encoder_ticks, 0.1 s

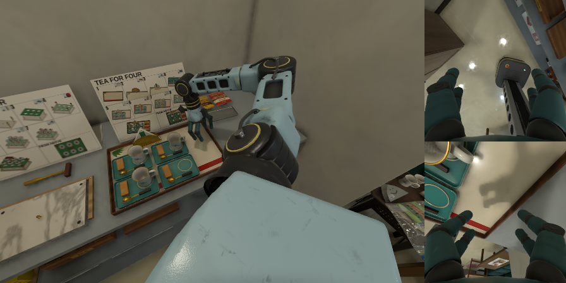R joints 48 94 -64 98 93 -89 99, 319 -513 895, -26 2 -96, -9 -100 0, 71, tips 18 -44 131, 19 44 131, -19 44 131, -19 -44 131. L joints 58 88 -44 130 -82 101 -35, 347 330 1032, 0 0 -100, 22 -98 0, 112, tips 19 66 131, 19 -66 131, -19 -66 131, -19 66 131. Torso joints 701. Base. Head -67 49. Camera 83 -72 1399, 26 -60 -75, -92 -40 0
2593,3118,1317,3161,3104,1039,3178,71,18,-44,131,19,44,131,-19,44,131,-19,-44,131,2704,3053,1544,3526,1115,3193,1647,112,19,66,131,19,-66,131,-19,-66,131,-19,66,131,701,0,0,2048,1291,2603

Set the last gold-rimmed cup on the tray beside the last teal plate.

2586,3232,1282,3199,3153,1136,3160,72,18,-44,131,19,44,131,-19,44,131,-19,-44,131,2704,3056,1545,3528,1117,3191,1647,112,19,66,131,19,-66,131,-19,-66,131,-19,66,131,701,0,0,2048,1291,2603
